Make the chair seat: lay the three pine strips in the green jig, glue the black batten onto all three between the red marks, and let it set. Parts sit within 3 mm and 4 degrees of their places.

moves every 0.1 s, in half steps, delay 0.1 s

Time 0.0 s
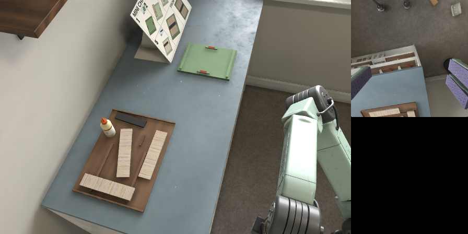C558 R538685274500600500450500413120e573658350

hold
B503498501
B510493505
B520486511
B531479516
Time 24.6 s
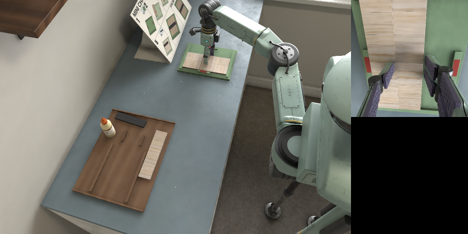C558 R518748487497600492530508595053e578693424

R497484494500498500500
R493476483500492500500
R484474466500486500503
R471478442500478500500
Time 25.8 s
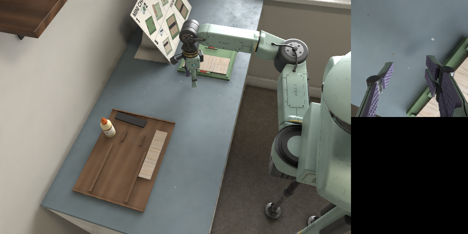C558 R497742448500600495477505597056e583688422

R447498398500460502500
R449498400500460500500
R449498400500460500500
R451500401500460502500
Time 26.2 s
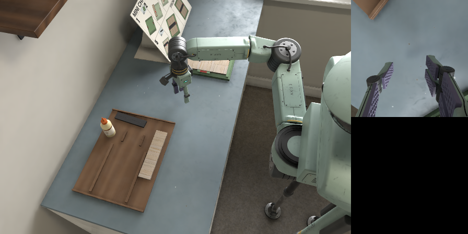C558 R485741424501600496446504584056e575686423

R451500401500460502500
R449498400500460502500
R449498400502460502500
R449498400502462502500
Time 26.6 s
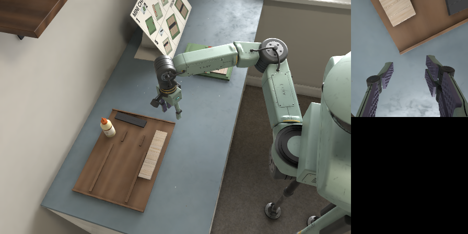C558 R475741404501600498425502566056e563686423

R449500398500460502500
R449500401500460502500
R452502407500462502500
R461506420500468500500
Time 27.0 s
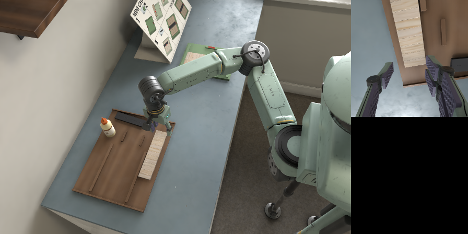C558 R465741386500600499410500545056e551685421

R471512440500476500500
R481514463500486502500
R490510481500494502500
R497506494
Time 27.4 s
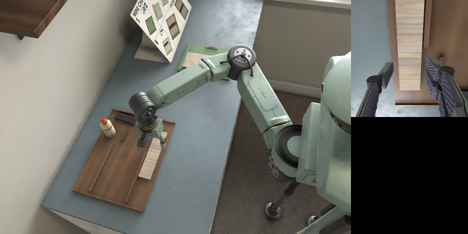C558 R460743375500600500405500531056e539686418

hold
hold
hold
hold
R500508502
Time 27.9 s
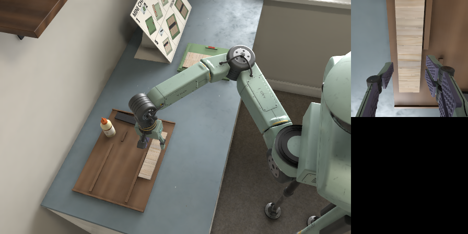C558 R459744374500600500405500530056e539686417

R500516502
R501526504
R501528504
R500524502
